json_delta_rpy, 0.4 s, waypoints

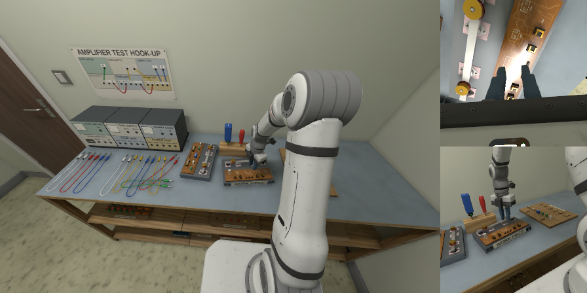R 519 27 108, 0 1 -100, -84 -54 0, 23. Base. Camera 6 157 717, 73 6 -68, 9 -100 0

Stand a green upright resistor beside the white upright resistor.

{"arm": {"position": {"x": 8.8, "y": -142.6, "z": -0.3}, "rotation": {"roll": -0.3, "pitch": -0.1, "yaw": 28.8}}}
